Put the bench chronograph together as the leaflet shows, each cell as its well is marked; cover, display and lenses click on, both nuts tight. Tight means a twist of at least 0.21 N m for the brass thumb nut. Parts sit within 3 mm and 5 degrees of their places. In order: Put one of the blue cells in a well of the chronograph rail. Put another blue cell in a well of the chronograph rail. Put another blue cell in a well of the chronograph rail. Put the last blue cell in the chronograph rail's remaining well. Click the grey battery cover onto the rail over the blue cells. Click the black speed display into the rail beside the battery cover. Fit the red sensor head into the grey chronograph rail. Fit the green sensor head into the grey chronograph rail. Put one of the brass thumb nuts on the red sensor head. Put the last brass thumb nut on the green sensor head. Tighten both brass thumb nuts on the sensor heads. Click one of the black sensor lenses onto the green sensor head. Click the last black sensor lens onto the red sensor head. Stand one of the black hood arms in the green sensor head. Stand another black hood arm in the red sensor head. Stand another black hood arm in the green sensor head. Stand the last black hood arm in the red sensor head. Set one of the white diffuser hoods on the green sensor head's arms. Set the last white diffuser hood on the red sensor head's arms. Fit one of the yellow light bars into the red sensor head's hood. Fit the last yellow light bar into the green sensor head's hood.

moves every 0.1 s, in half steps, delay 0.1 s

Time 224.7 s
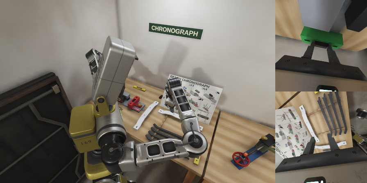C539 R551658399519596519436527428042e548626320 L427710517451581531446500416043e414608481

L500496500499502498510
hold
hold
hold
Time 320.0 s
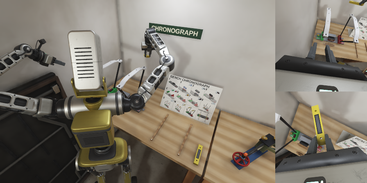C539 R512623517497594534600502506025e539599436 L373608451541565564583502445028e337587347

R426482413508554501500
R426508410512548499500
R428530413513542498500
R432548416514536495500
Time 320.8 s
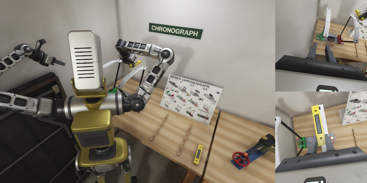C539 R482629481527584546585502447025e533585426 L373608451541565564583502445028e337587347

R474534467507500493500e472490513
R488520487e488502514
hold
R499500498
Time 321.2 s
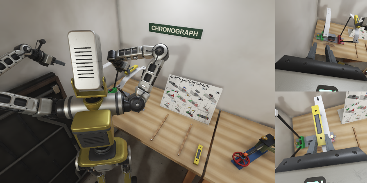C539 R475636473533579552584500446025e526581427 L373608451541565564583502445028e337587346

hold
R502500499
R513500494500502500500
R520502486
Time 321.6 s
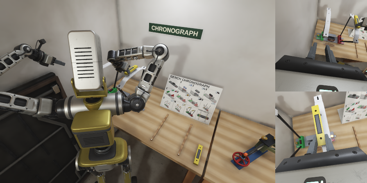C539 R475636472533579552584500446025e526581427 L373608451541565564583502445028e337587346

R516504488500502500500
R507504495
R500506500
R500510500
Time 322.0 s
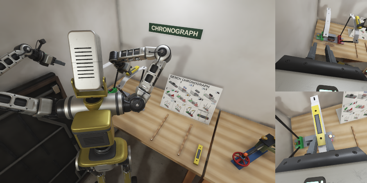C539 R478637470534579551583500445025e529582426 L373608451541565564583502445028e337587346

R500514500
R500514500
R498510501
hold
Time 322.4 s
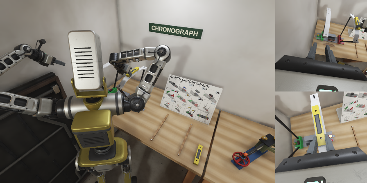C539 R478639470534579551583500445025e529582427 L373608451541565564583502445028e337587346

R499502498
hold
hold
hold
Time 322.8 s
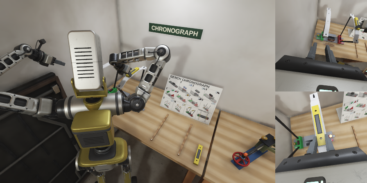C539 R478640470534579551583500445025e529582427 L373608451541565564583502445028e337587346

R500500500500500500510
R500500500500500500509
hold
hold
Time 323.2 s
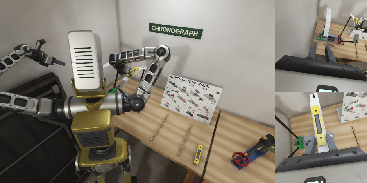C539 R478640470534579551583500445034e529582427 L373608451541565564583502445028e337587346

R500496500
R498474497
R499450496498498501500
R521442505493494507500
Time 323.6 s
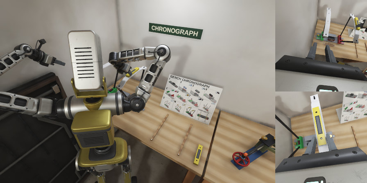C539 R478636470534579551584500445034e529582426 L373608452541565564583502445028e337587346

R547444521487490512510
R572456539481484521500
R586472552476482529500e583572482
R591504558478480538500e579586483
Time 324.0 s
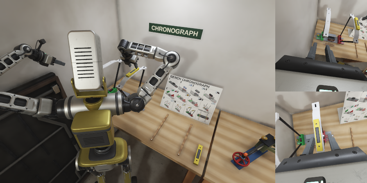C539 R489625475518588544588505453044e541589422 L373608451541565564583502445028e337587347

R585534560485480545500
R573566551493482549500
R559588539502484548500
R546602524507484544500
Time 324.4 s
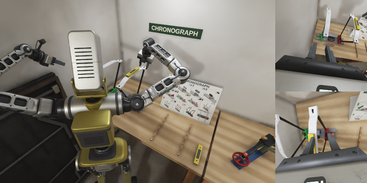C539 R506635487481592535588532464044e557610418 L373608452541565564583502445028e337587346

R538608512511484539500
R534612500510484532500
R533612488510482527500
R534612476508480521500
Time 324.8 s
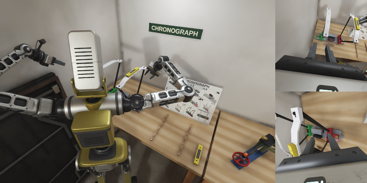C539 R515659489453580537579557477044e566634406 L373608451541565564583502445028e337587347

R538610463503478515500
R540606449500476507500
R542602438497476500500
R545594426493476493500
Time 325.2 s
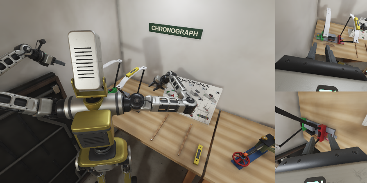C539 R523682480439574529575565491044e567646394 L373608451541565564583502445028e337587347

R550586415487476489500
R554578407484478484500
R557568401482480481500e492514451
R558556395479484481500e490514448
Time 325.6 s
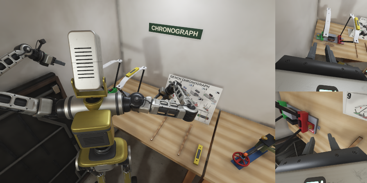C539 R535701461443581512582558499044e566650384 L373608451541565564583502445028e337587347

R560548391478486479500e488510445
R563540389477490477500e487500443
R565532388474492477500e485496444
R566524386473496480500e483492446
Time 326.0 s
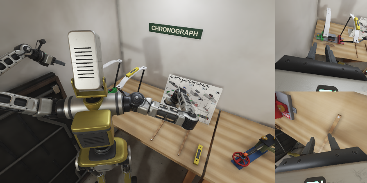C539 R548711437455589493590544498044e563652371 L373608451541565564583502445028e337587347

R566518386473500480500e482486444
R566514386473504480500e484472450
R568510388473508483500e487458458
R572506390474512484500e488458467
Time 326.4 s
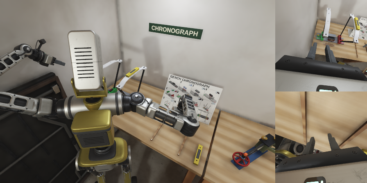C539 R562715412468592475595530489044e560649359 L373608451541565564583502445028e337587346

R573502392474516484500e491446474
R577500394472520485500e496454488
R579500397474524487500e499472496
R581500403474528487500e506488505
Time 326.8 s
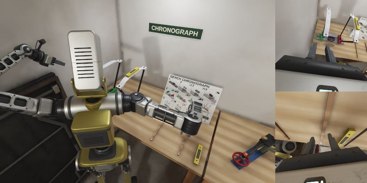C539 R579715388473588461595516472044e558639354 L373608451541565564583502445028e337587346

R581500410474530487500e512496516
R567498432477526489500e513500522
R549498455483520493500e515504524
R527498479490512497500e507508517
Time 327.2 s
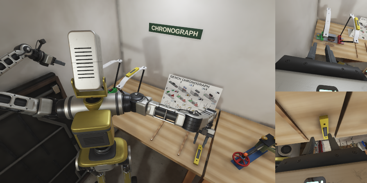C539 R594715371471583452587502451044e559637356 L373608451541565564583502445028e337587347

Re501504504
R501500502
hold
R500504500
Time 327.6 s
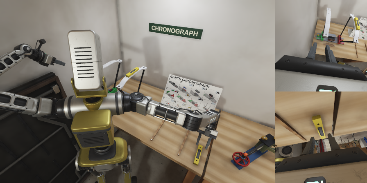C539 R596714369470582451586500448044e560638358 L373608451541565564583502445028e337587346

R494516492
R490528483
R488536479
R487540478
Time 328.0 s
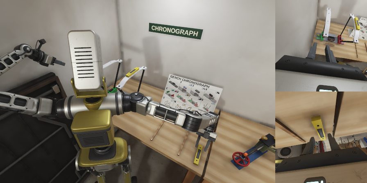C539 R595719367470582450586500448044e560639358 L373608451541565564583502445028e337587346

R488538479
R490530483
R495518489
R499506496502500499476
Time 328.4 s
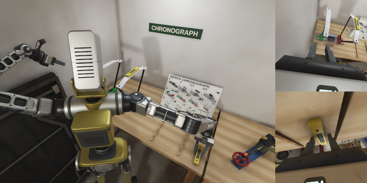C539 R592726363470582451586500448044e559641356 L373608451541565564583502445028e337587346

R500500500
hold
hold
hold
R500500500500500500493
R500500500500500500504
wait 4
R500470500e494486487
